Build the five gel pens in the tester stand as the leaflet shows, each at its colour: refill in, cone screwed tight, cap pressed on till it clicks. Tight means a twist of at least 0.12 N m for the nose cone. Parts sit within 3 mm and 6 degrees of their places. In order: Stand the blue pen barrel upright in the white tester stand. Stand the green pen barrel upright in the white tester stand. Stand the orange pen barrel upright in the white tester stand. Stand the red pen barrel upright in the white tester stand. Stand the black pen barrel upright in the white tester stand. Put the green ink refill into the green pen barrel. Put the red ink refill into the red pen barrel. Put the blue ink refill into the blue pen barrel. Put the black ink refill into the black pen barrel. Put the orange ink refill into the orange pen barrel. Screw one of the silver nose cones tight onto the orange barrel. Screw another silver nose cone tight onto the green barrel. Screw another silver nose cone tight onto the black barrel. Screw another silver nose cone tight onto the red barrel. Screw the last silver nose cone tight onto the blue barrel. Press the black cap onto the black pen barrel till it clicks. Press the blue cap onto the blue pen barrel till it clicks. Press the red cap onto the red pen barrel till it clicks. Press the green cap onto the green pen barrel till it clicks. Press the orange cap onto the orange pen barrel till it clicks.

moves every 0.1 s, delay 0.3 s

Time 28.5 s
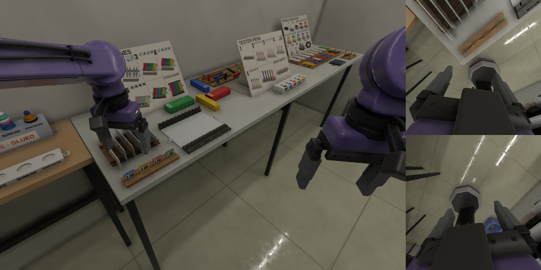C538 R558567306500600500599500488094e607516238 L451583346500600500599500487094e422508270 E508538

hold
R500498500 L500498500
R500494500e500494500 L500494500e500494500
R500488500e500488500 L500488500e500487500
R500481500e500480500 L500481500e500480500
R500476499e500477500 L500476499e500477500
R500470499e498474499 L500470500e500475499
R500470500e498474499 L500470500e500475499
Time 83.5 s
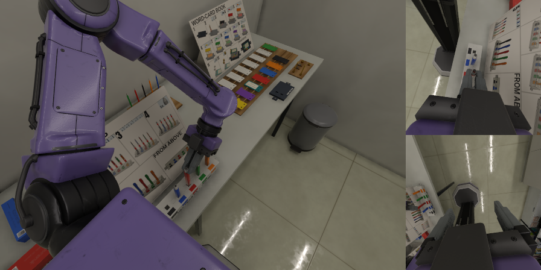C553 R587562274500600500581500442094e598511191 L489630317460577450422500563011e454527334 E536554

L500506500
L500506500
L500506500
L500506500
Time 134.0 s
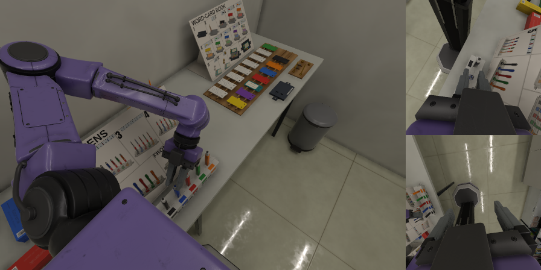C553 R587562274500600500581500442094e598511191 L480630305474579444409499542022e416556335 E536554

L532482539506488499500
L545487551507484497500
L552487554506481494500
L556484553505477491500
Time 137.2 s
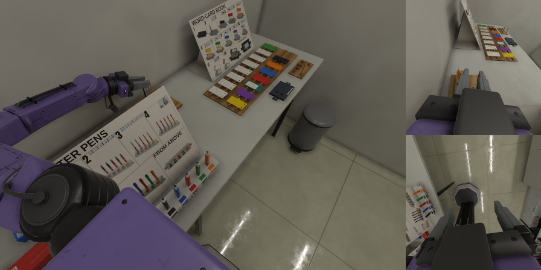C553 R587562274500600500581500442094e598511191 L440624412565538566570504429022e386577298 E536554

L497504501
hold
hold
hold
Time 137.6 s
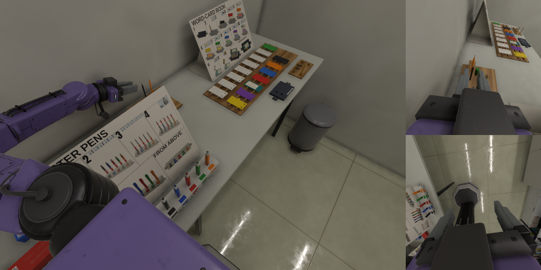C553 R587562274500600500581500442094e598511191 L429628411556541572579500439022e384576294 E536554

hold
L505504506499501501500
L510508511
L514511516
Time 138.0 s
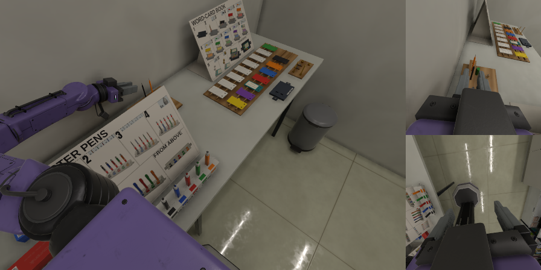C553 R587562274500600500581500442094e598511191 L429629411556541572579500439022e384576294 E536554

L514511516499500500500
L511508513
L507505509
hold
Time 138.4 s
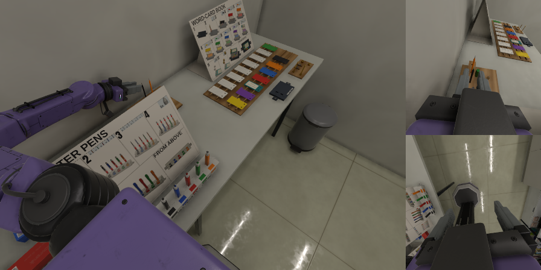C553 R587562274500600500581500442094e598511191 L433632415556542571578500438022e386577298 E536554

hold
hold
L501500500500500500478
hold
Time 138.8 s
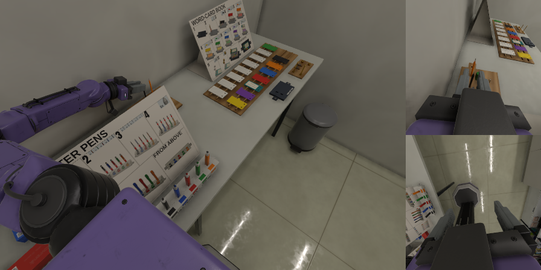C553 R587562274500600500581500442094e598511191 L435633418556543571578500438022e388577303 E536554

hold
L500501500
L500498500
L500486500
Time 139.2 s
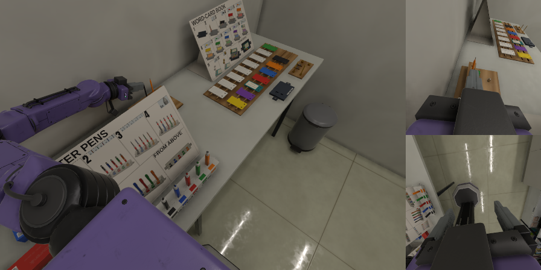C553 R587562274500600500581500442094e598511191 L435633418556543571578500438000e388577303 E536554

L502472500500501500500
L514464501501505500500
L530464500502511501500
L551473499503519502500
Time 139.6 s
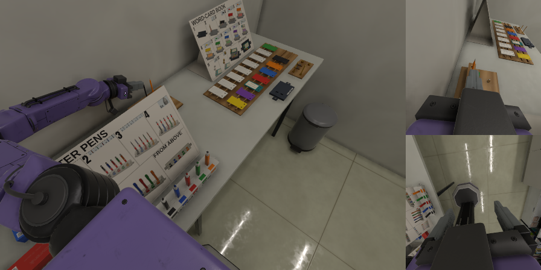C553 R587562274500600500581500442094e598511190 L435631418556543571578500438000e388577303 E536554

L566485496504526503500
L574493491505530503500
L575496485505531504500
L574497477504532505500
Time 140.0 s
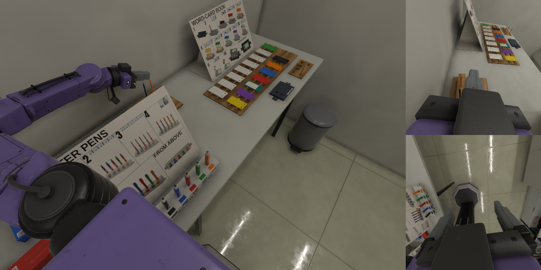C553 R587562274500600500581500442094e598511191 L448619418566542562567503426000e388573305 E536554

L572498471504533507500
L569499464505535508500
L564500459505536509500
L557501455505537510500
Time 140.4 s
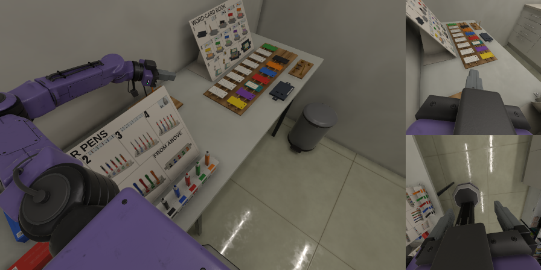C553 R587562274500600500581500442094e598511191 L475618412583544534533510406000e396572317 E536554

L550501451504537511500
L542500448504537512500e529493523
L534500447504537512500
L525500446504537512500
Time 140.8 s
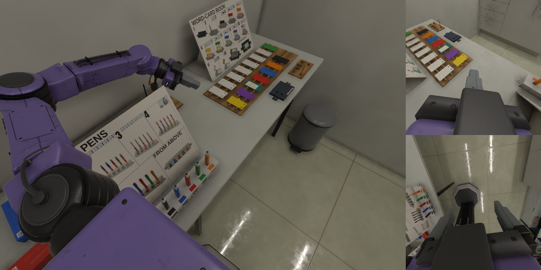C553 R587562274500600500581500442094e598511191 L498618397585553498487518403000e406568329 E536554

L518499446504536513500
L509497446504536513500
L501496446503536514500
L492494447501537514500
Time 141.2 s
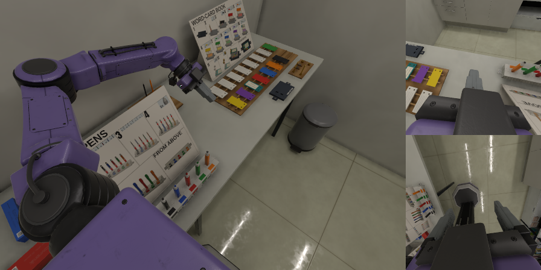C553 R587562274500600500581500442094e597511191 L510618378567566465442517421000e416565336 E536554

L485492447500537514500
L476490446499537514500
L469488444497536514500
L461485442493535512500e501491499
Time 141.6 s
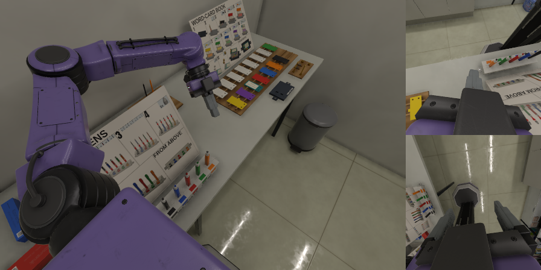C553 R587562274500600500581500442094e597511191 L510617358533576444410506456000e424560340 E536554

L456483441490533511500
L453482440486529508500
L453483439484524506500
L456483439481519503500
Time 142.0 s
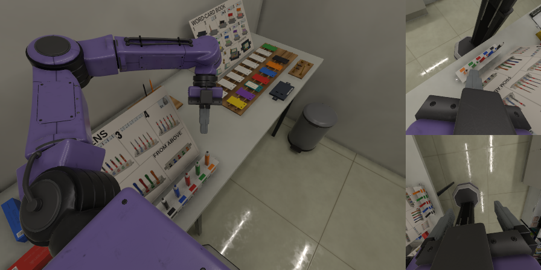C553 R587562274500600500581500442094e597511191 L499612337493576435400490500000e427556341 E536554

L460483439479515501500
L467483443479511499500
L473485450481507498500
L481491461485504498500
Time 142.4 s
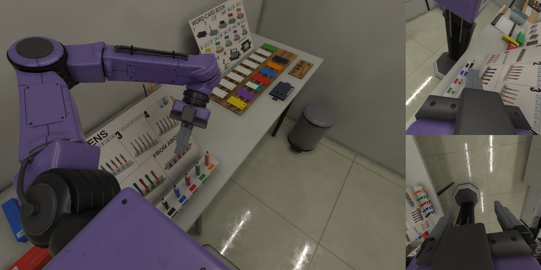C553 R587563274500600500581500442094e598511191 L483606315468561428406488531000e421555338 E536554

L488498473489502498500
L494501485493501499500
hold
L500500498
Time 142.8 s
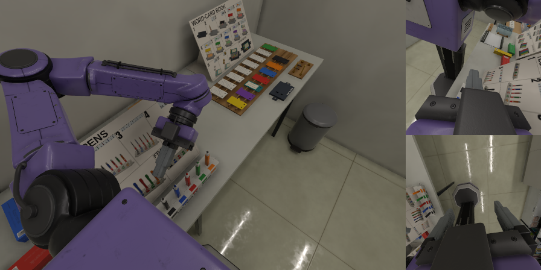C553 R587563274500600500581500442094e598511191 L473602299463546420409498541000e413558334 E536554

hold
hold
L510499511502496501522e504499503
L523499523504492501500e510495507
L538497536506486501500e519492511
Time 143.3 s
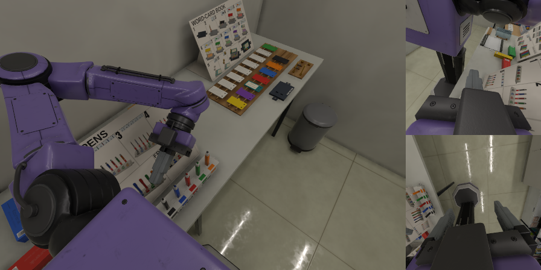C553 R587563274500600500581500442094e598511191 L472602296462543418409500542000e412560333 E536554

L548495544507481500500
L555493549507476498500
L558491551506473496500
L559490553504469494500
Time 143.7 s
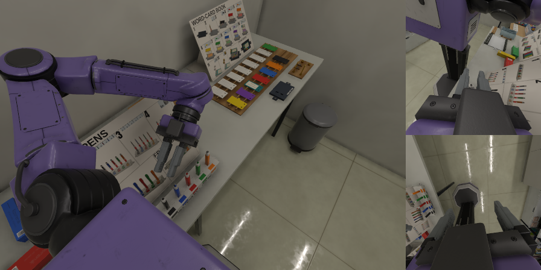C553 R587562274500600500581500442094e598511191 L479602303469546417406498534022e416558335 E536554

L559489555502466492500
L554489559499463490500
L546490562498461489500
L535493565496460489500
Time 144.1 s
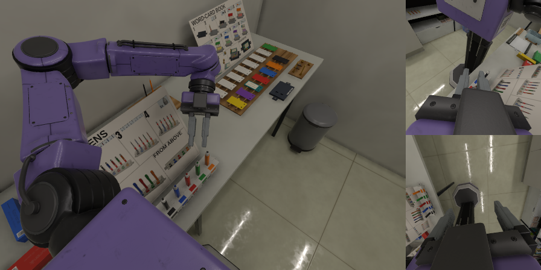C553 R587562274500600500581500442094e597511191 L500599321498552415400499502022e424555339 E536554

L525496567495460490500
L512500570495460490500
L502504573495459491500
L489508574495459492500
